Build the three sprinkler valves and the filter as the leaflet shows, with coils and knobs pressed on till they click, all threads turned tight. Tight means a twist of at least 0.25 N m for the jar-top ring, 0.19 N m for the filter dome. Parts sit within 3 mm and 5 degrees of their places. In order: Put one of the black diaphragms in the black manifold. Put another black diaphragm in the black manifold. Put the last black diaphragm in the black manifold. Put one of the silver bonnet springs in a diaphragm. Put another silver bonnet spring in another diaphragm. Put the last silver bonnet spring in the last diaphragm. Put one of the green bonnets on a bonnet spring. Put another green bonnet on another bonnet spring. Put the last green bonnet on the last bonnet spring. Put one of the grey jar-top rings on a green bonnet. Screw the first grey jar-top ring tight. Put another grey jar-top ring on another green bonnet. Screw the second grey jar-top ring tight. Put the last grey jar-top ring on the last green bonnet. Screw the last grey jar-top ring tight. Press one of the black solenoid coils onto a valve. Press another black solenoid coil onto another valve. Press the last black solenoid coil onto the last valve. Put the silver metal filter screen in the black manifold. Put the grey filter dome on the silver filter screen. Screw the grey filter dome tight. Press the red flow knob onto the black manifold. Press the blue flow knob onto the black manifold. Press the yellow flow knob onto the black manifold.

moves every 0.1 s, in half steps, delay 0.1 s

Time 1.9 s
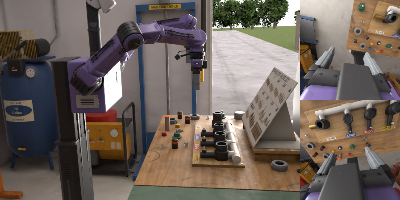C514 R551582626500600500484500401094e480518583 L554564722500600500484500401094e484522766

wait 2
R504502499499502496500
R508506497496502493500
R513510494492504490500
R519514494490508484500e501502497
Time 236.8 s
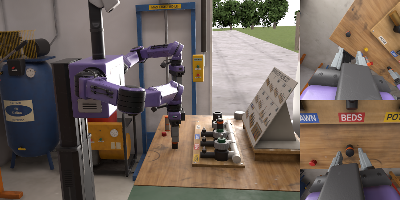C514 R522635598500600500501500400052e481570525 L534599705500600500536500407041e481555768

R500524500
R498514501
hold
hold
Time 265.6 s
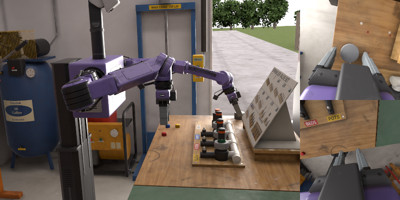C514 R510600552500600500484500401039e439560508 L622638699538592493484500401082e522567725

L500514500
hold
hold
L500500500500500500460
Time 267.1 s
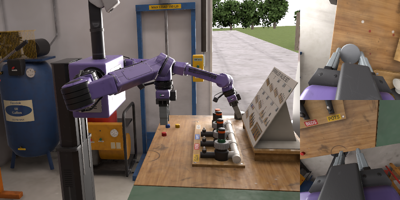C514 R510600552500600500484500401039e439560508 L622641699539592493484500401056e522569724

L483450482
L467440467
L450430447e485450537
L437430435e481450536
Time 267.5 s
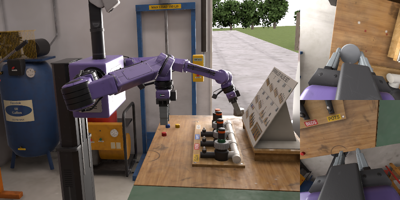C514 R510600552500600500484500401039e439560508 L619634697539592493484500401056e521564728

L430430427e482448527
L430434425e485452518
L427438424
L424444420
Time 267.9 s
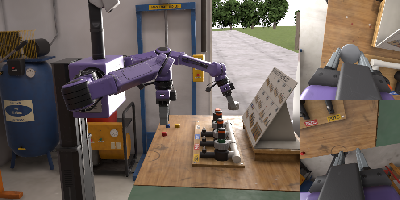C514 R510600552500600500484500401039e439560508 L608621685539592494484500401056e518554733

L423448417
L421454417e494460489
L420462415e498464482
L423476418e501472478
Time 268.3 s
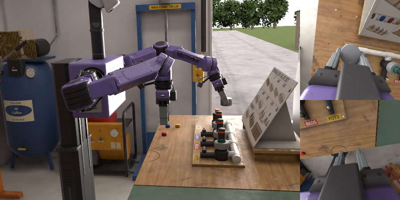C514 R510600552500600500484500401039e439560508 L594612670539592494484500401056e516546733

L436502431e505482477
L453526450e507494478
L474536473e508506487
L490534489500500500500e508514493
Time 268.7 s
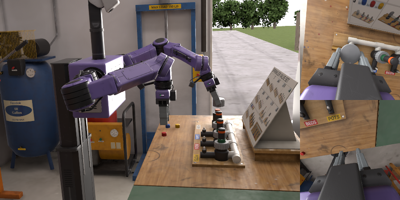C514 R510600552500600500484500401039e439560508 L583611658539592494484500401056e516542730

L497522499e505510496
L500510500
hold
hold
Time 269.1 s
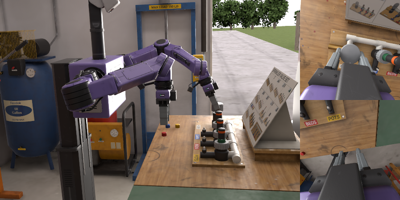C514 R510600552500600500484500401039e439560508 L581615656539592494484500401056e517544729

hold
hold
L500502500
L500506500
L500510500
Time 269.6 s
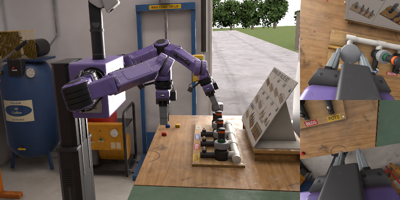C514 R510600552500600500484500401039e439560508 L581615656539592494484500401056e517544729

L500512500
L500514500
L500514500
L500514500
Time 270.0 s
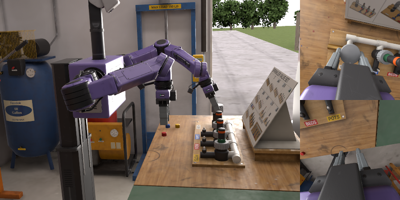C514 R510600552500600500484500401039e439560508 L581617656539592494484500401056e517545728

L500510500
hold
hold
L500500500
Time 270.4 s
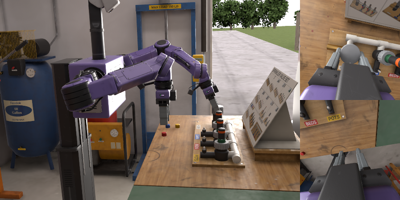C514 R510600552500600500484500401039e439560508 L582619656539592494484500401056e518545728

hold
hold
hold
L500500500500500500511
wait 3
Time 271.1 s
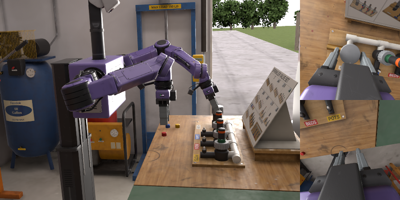C514 R510600552500600500484500401039e439560508 L582619656539592494484500401067e518545728

hold
L500500500502500512500
L500502500505500526500
L500504500507500538500
L500506500508500542500
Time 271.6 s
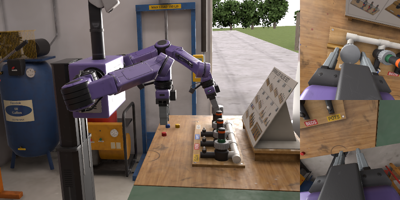C514 R510600552500600500484500401039e439560508 L582619656530595495484500401067e518545726

L500506500507500544500
L500508500506500542500
L499506498504500530500
hold
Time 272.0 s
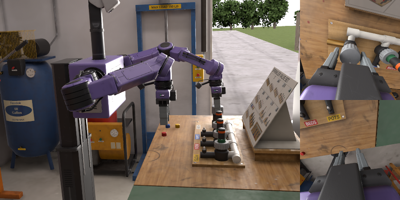C514 R510600552500600500484500401039e439560508 L582620656504600499484500401067e522548717

hold
hold
L501500502500500500500
hold
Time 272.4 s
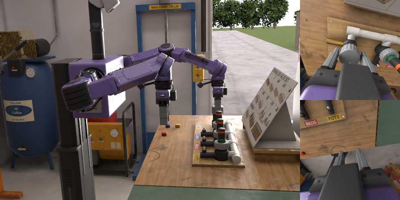C514 R510600552500600500484500401039e439560508 L582621656500600500484500401067e523549714

L500500500
hold
hold
L500500500500498500500
L500500500500474500500e500502500
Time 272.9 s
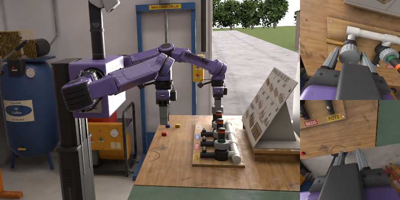C514 R510600552500600500484500401039e439560508 L582621656500600500484500401067e523549714

L500500500500444500500
L500498500500418500500
L500498500500410500500e497480491
L500498500500408500500
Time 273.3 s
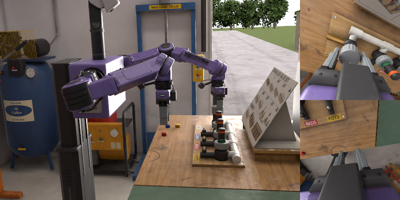C514 R510600552500600500484500401039e439560508 L582621656500600500512500401067e522548713

L501498502500408500500
L501498502500412500500e496480489
L500498500500420500500
L500498500500438500500
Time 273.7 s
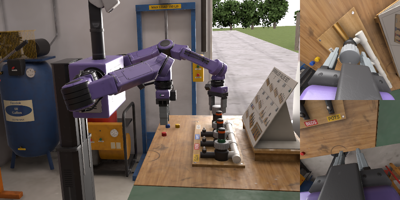C514 R510600552500600500484500401039e439560508 L582620656500600500563500423067e522544711

L500498500500456500500
L500500500500474500500
hold
hold
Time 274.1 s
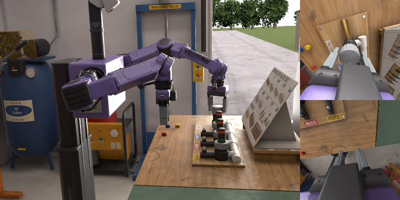C514 R510600552500600500484500401039e439560508 L582620656500600500584500446067e521542709

L498500501500500500460
L498500501500502500460
L500500500500502500460
L500500500500500500490
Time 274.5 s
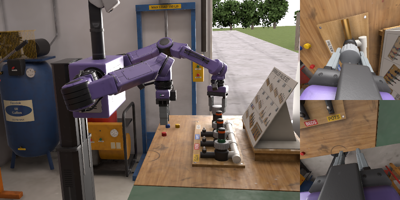C514 R510600552500600500484500401039e439560508 L582620656500600500585500448057e521542709

L500500500500502500490
L500500500500536500490e503514509
L500500500500578500500
L500500500500610500500
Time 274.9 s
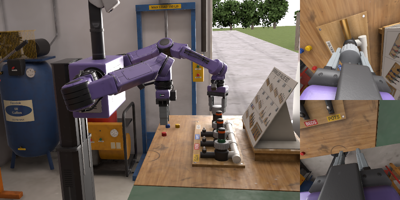C514 R510600552500600500484500401039e439560508 L582620656500600500578500438056e521542710

L500500500500624500500e506528517
L500500500500626500500
L500500500500626500500e506532517
L500500500500626500500
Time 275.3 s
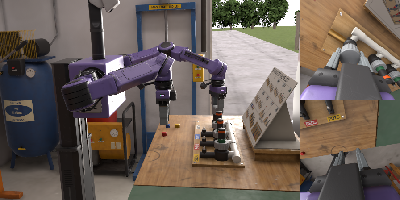C514 R510600552500600500484500401039e439560508 L582620656500600500515500401056e522547713

L500500500500626500500e505532513
L500500500500626500500
L500500500500626500500
L500500500500626500500e503530509
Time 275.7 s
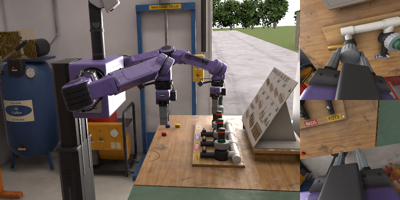C514 R510600552500600500484500401039e439560508 L582621656500600500441500419056e523552715

L500500500500626500500
L500500500500626500500
L500500500500626500500e502528506
L499500498500626500500
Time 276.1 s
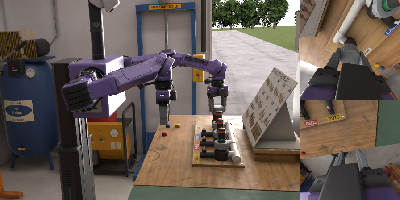C514 R510600552500600500484500401039e439560508 L582621656500600500401500484056e524557716

L499500498500626500500
L499500498500626500500e501524502
L499500498500626500500
L499500498500626500500e501528502
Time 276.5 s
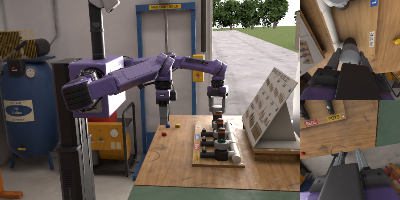C514 R510600552500600500484500401039e439560508 L582621656500600500419500558056e524561717

L500500500500628500500
Re500498500 L500500500500628500500e500528500
L498500501500626500500
L498500501500626500500e501526497
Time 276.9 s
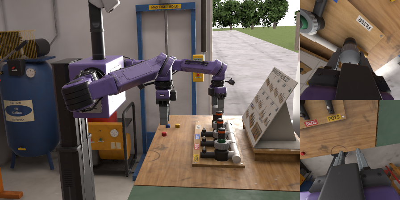C514 R510600552500600500484500401039e439560508 L582621656500600500484500599056e524566717

L498500501500624500500
L498500501500592500500
L498500501500548500500
hold
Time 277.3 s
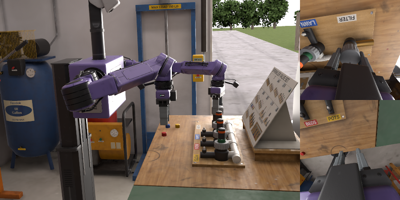C514 R510600552500600500484500401039e439560508 L582621656500600500549500587056e524570717

L500500500500502500500
hold
hold
L498500501500500500511
hold
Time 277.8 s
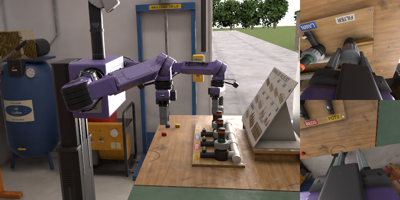C514 R510600552500600500484500401039e439560508 L582621656500600500551500586056e524570717

hold
L500498500
L500498500500496500500
L500500500500462500500e500498500
L500500500500418500500
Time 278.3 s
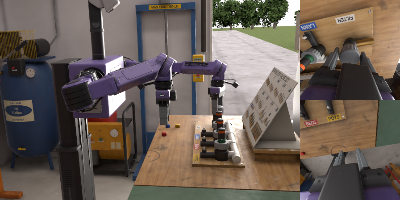C514 R510600552500600500484500401039e439560508 L582621656500600500551500586067e524570717

L500500500500382500500e502482499
L500498500500370500500
L500500500500366500500e502482499
L500500500500366500500
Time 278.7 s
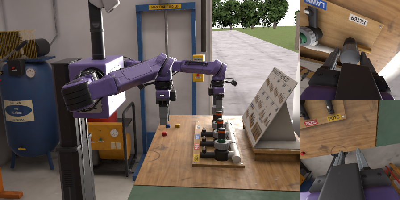C514 R510600552500600500484500401039e439560508 L582621656500600500493500600067e524567717

L500500500500366500500
L500500500500366500500e499474498
L500498500500366500500
L500500500500366500500e497478499
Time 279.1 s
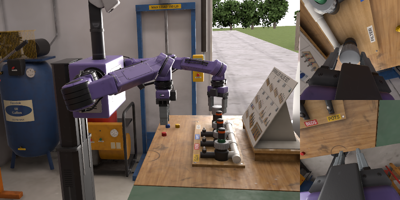C514 R510600552500600500484500401039e439560508 L582621656500600500422500562067e524562717

L500498500500366500500
L498500501500366500500e499476496
L501498502500366500500
L501500502500366500500
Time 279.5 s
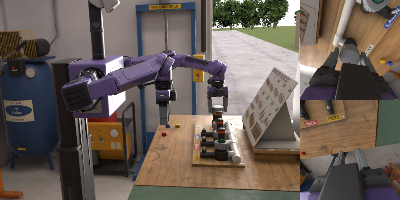C514 R510600552500600500484500401039e439560508 L582621656501600500401501484067e524558716

L500500500498366501500e497472492
L500500500498366501500
L498500501500366500500e497476491
L500498500500366500500
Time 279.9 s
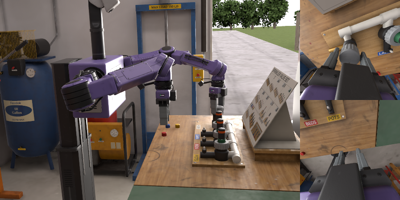C514 R510600552500600500484500401039e439560508 L582621656500600500445500416067e523552715

L500498500500366500500e494474489
L500498500500366500500
L498500501500382500500
L500500500500404500500e495482491
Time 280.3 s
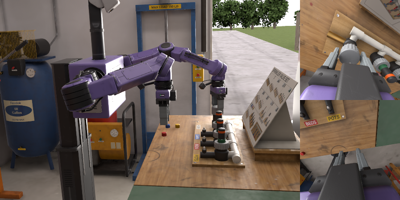C514 R510600552500600500484500401039e439560508 L582621656500600500525500403067e522547713

L500500500500432500500
L501500502498454501500
L501498502500476500500
L500498500500490500500
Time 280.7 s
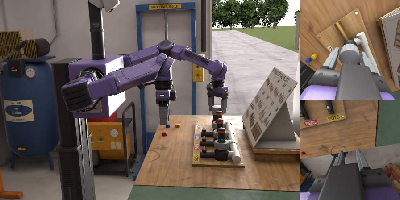C514 R510600552500600500484500401039e439560508 L582621656500600500568500427067e522545711

hold
L500500500500500500460
L500500500500500500460
L500502500500500500490
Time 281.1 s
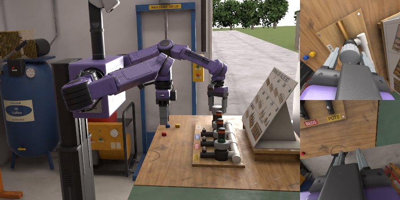C514 R510600552500600500484500401039e439560508 L582621656500600500571500430058e522544711

L500502500500500500490
L500502500500504500490
L500502500500536500500
L500502500500578500500
L500502500500610500500e506528517
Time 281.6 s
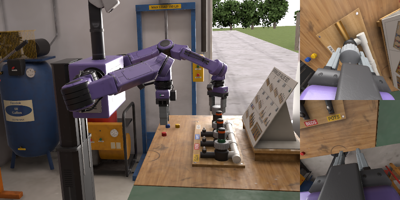C514 R510600552500600500484500401039e439560508 L582621656500600500563500422057e522544711

L500502500500624500500
L500502500500626500500
L500502500500626500500e505530513
L500502500500626500500
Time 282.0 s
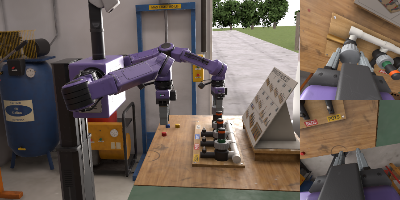C514 R510600552500600500484500401039e439560508 L582621656500600500493500400057e523549713

L500502500500626500500
L500502500500626500500e504532511
L500502500500626500500
L500502500500626500500
